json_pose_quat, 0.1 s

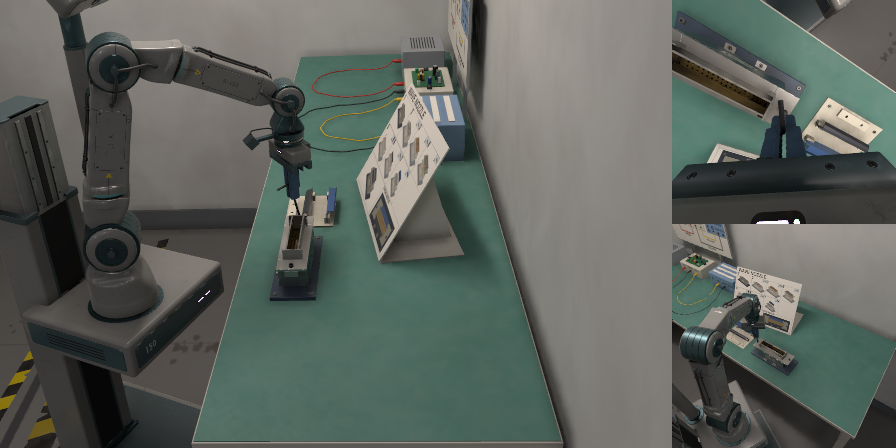R 349 277 141, 0 0 -100, -85 53 0, 4. Base. Camera 1124 -1031 909, -40 78 -49, 90 43 -5
{"arm": {"position": [0.349, 0.277, 0.141], "rotation": [0.001, 0.483, -0.876, -0.001], "gripper": 0.004}, "base": [0.000, 0.000, 0.000]}

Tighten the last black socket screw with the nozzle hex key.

{"arm": {"position": [0.349, 0.277, 0.140], "rotation": [0.001, 0.484, -0.875, -0.001], "gripper": 0.000}}
